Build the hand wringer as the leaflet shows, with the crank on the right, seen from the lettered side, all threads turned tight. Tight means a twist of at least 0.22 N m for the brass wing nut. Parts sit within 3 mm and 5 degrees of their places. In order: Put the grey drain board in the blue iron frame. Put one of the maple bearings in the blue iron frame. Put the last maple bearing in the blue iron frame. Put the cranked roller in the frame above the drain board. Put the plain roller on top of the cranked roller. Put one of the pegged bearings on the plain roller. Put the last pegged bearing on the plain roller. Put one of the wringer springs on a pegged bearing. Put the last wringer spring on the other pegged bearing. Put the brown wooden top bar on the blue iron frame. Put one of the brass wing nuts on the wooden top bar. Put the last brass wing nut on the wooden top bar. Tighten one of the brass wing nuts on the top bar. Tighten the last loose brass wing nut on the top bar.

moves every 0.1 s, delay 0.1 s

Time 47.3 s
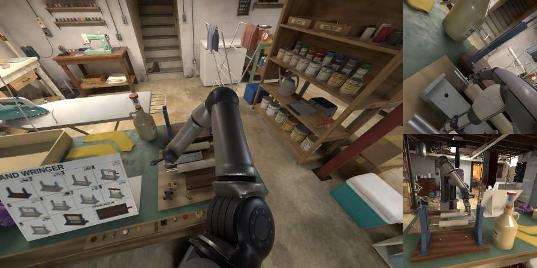C546 R461652358498600508479491597081t513491603i520588605m505589605r492534556e515552333 E444546

R499515501500500499500t500507501i500495500m500495500
R499515501t500501500i501500500
R500515501t500510501i500495501m500496500r500500499
R500515500t500501500i500498500m500498500r500500499
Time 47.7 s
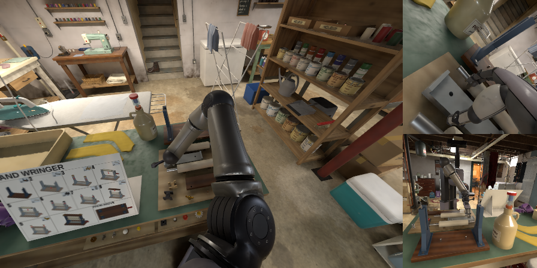C546 R461657358499600508479492597070t513499605i520582605m505581605r492534556e512555334 E444546

R500515500t500512501i499494501m500494500
R500515500t500496499i500500499m500501500r500500501
R500514500t500499499i500498499m500496500r500500501
R500511500t500499499i500499499m500495500
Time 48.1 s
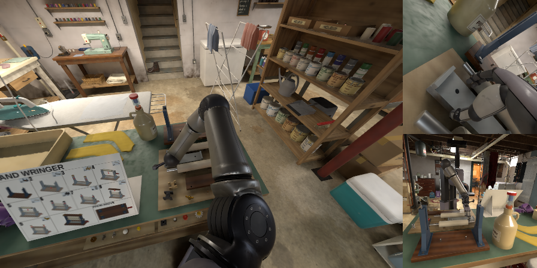C546 R461662359499600508479492597060t513505605i520577606m505578605r492534555e510558334 E444546

Ri500496500m500495500
R500503500t500504500i500494500m500495500
Rt500505500m500495500
R500500499i500495500m500500499
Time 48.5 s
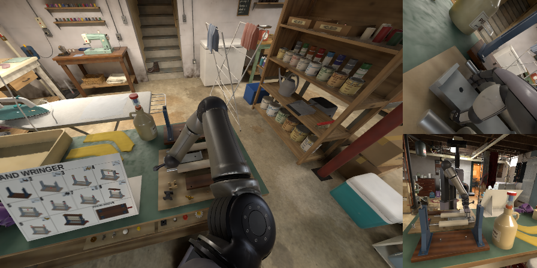C546 R461665359499600508479492597055t513505605i520573605m505573606r492534556e508560334 E444546

Rt500507500m500497499
Rt501523497i499489500m500489498r500500498
Rt503538491i499481498m499481496
Rt504542488i499478497m499479495r500500497
Rt504543487i499476496m499477494
Rt504542486r500500498
Rr500500498
R500498499t504543486r500500498
R499494499501500499500
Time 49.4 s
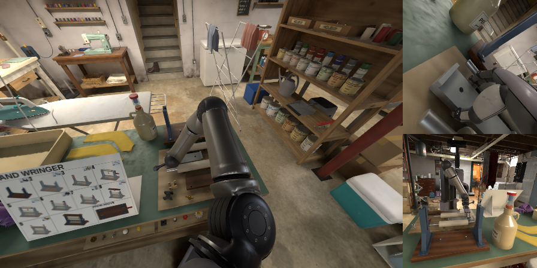C546 R461665359499600508479492597050t513508605i520570606m505571605r492534552e508560334 E444546

R499487499501500497500r500500498
R499479499501500495500
R498472499502500493500e499480494
R498467498502500491500r500501498
